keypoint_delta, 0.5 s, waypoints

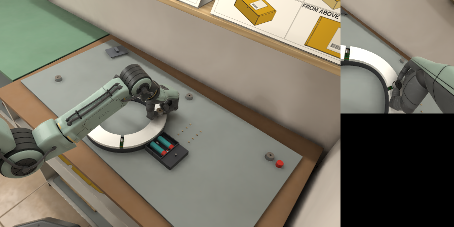R 0 701 677, 1 100 -1, 68 0 73, 15, tips 22 32 129, 23 80 131, 8 52 89, -13 48 80. Base. Camera 1510, 4 72 69, 100 -5 0

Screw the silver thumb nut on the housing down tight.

R501500502520500488478500516t500500500i500500500m500500500r500500500
